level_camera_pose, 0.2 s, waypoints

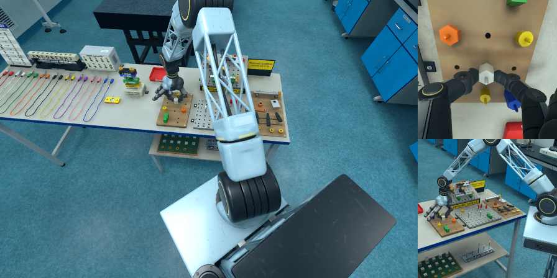R -203 822 803, -6 100 1, -99 -6 10, 20, tips 0 -25 176, 30 123 159, 0 19 177, -30 122 159. Camera 875, 0 85 53, 100 0 0
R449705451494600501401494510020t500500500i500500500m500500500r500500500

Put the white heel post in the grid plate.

R449698451494600501401494510005t500518493i500492507m500473488r500492506
